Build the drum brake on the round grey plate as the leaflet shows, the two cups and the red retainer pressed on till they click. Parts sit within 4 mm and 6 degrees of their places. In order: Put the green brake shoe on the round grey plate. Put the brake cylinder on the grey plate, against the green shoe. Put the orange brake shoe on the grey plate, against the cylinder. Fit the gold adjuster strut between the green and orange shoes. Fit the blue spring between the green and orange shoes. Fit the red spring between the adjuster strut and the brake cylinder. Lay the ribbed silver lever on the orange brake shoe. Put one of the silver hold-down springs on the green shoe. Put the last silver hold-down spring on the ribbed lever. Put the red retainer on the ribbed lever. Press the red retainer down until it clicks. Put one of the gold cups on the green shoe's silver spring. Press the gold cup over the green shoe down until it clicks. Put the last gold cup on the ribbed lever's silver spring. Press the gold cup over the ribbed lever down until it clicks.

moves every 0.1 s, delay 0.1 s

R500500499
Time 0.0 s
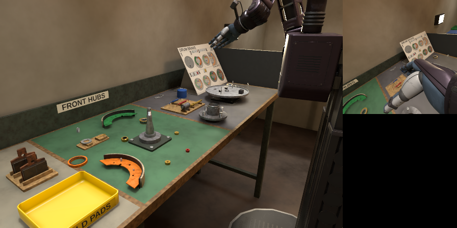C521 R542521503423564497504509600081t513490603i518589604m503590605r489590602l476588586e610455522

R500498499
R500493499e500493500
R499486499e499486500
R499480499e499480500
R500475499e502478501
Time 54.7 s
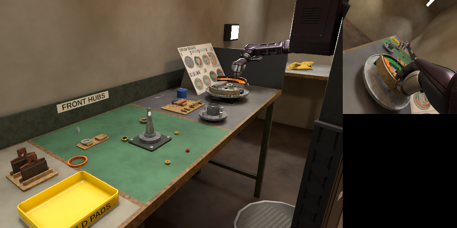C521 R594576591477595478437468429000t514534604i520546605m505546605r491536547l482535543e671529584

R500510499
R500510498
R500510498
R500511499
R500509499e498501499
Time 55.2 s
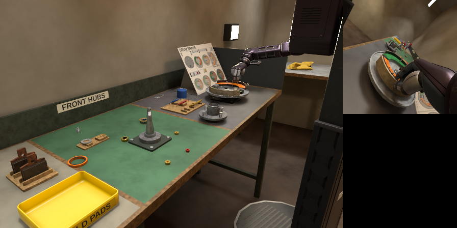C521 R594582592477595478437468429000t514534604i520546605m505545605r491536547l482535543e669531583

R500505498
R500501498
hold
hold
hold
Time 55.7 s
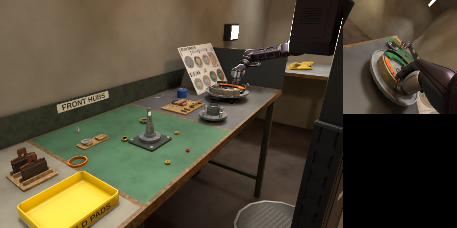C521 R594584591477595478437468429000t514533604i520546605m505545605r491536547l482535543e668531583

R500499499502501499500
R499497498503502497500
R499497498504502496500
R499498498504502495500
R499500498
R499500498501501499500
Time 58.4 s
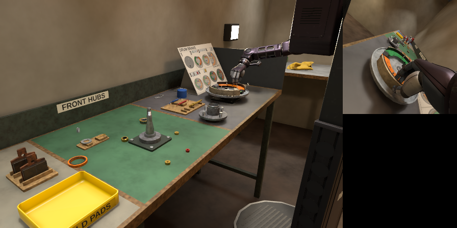C521 R594584591482597484433476430014t513526604i520553605m505553605r491534554l482533549e670530584

R500483495500511506500l500499501
R501486492501519511500
R502485488502527515500e552499488
R502483485503531517500
R501485486503526514500
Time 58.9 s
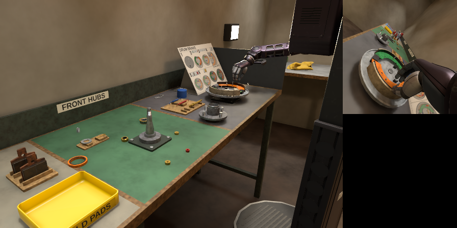C521 R594575588463593494419465453017t513525604i520555605m505555605r492533556l482533550e690528580

R499489490503518509500
R498493494503513506500
R499494494503512506500
R499494493503511507500
R498494491503511507500
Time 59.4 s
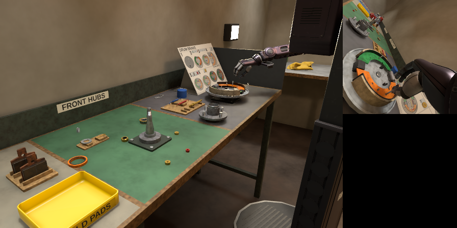C521 R594571585451586512414454475017t513525604i520555605m505555605r492533556l482533550e699526578

R498495491504513507500
R500497496504512505500
R501499500
hold
hold
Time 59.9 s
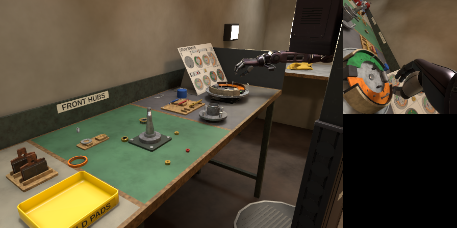C521 R594569583446581524416448486018t513525604i520555605m505555605r492533556l482533550e702538567

hold
hold
hold
R499501499
hold
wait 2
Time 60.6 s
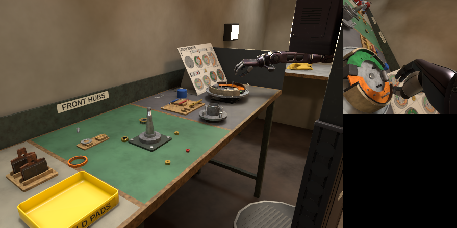C521 R594569583446581524416448486018t513525604i520555605m505555605r492533556l482533550e702538567

B500502500
B501509501
B503521502
B505534503
B506546504
B507555505
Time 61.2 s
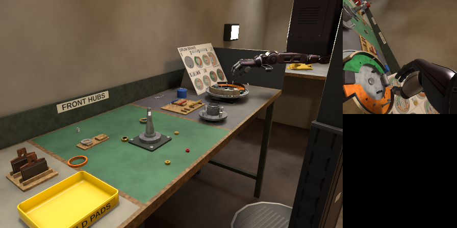C521 R585569578446581524416448486018t513525604i520555605m505555605r492533556l482533550e689539561

B508561505
B509564505
B509564505
B509563506
B508559506
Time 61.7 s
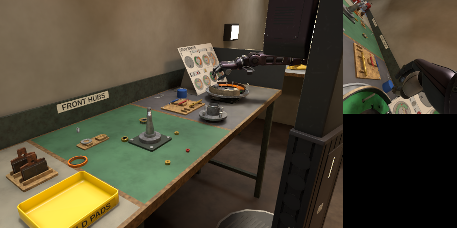C521 R554569560446581523416448484018t513525604i520555605m505555605r492533556l482533550e659538545

B507551505
B506542503
B505532502
B503519502
hold
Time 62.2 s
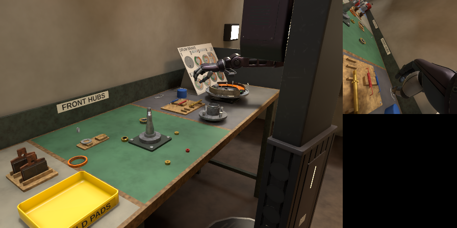C521 R533569548446581523416448483018t513525604i520555605m505555605r492533556l482533550e642538536

hold
hold
hold
hold
R496502496498505496500
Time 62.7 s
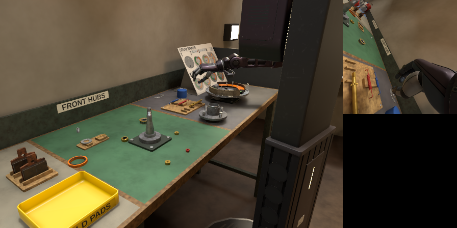C521 R532569548445581522416448483018t513525604i520555605m505555605r492533556l482533550e640538535

R497505495496512491500
R497512493492519487500
R497518491490524485500
R496525490487527484500
R496528489485528484500
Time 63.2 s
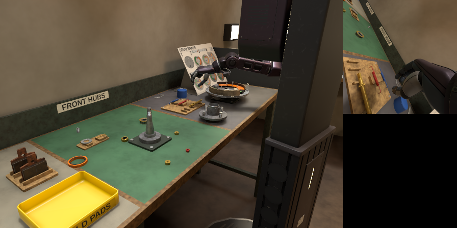C521 R531575544468592523407465513018t513525604i520555605m505555605r492533556l482533550e630555520

R496526490484527486500
R497522491485524489500
R497515494489518492500
R498509497492512495500
R499504498495507497500
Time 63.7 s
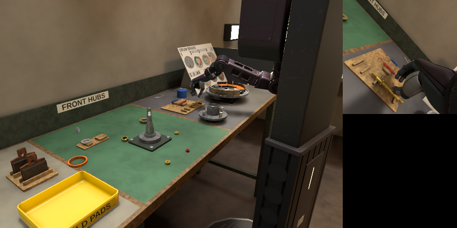C521 R531586540493599508416490553018t513525604i520555605m505555605r492533556l482533550e617563509

R499502499497504498500
R499501499499502499500
hold
hold
hold
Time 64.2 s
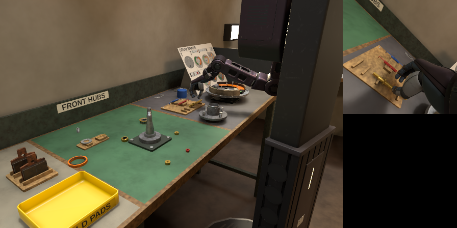C521 R531588540496600503420495560018t513525604i520555605m505555605r492533556l482533550e614564508

hold
hold
hold
R500500500
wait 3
R498506499
R498513499500501500500
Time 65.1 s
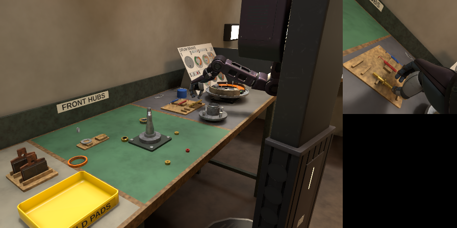C521 R531588540496600503420495560018t513525604i520555605m505555605r492533556l482533550e614564508

R498515498
R498513499
R499511499
R499510500
R499506500
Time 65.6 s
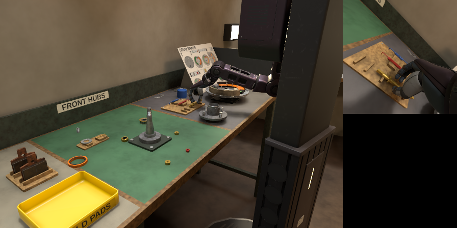C521 R530595540496600503420495560018t513525604i520555605m505555605r492533556l482533550e614565506

hold
hold
Rt500504500i500495500m500495500
hold
Ri500495500m500495500
Rt500503500i500495500m500495500
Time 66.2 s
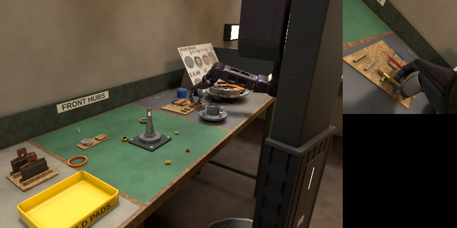C521 R530596540496600503420495560010t513528604i520551605m505550605r492533556l482533550e614565506

Rt500503500i500495500m500495500
Rt500504500i500494500m500495500
Rt500501499i499499499m500499499
Rt501506498i499498498m500498498r500501498l501501499
Ri499499499r500500497l501500498
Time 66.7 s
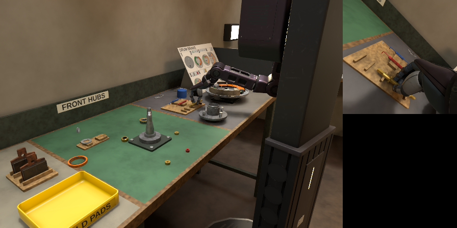C521 R530595540496600503420495560007t512528605i520546606m505547606r492533556l482533550e614565506

R499496499t501507498i500497499m500497499
R499492499r500500498l500500498
R499490499
R500490499
Rt500506499r500501498l500501498
